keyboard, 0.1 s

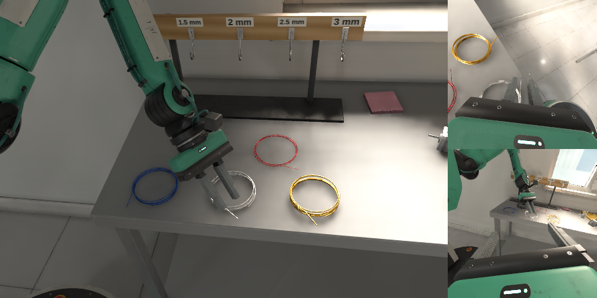R -102 483 94, -2 16 99, 95 -31 7, 110. L -40 573 436, 45 73 -51, -75 0 -66, 24. Camera 1427, -6 71 70, 100 8 0

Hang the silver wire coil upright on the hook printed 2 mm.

-
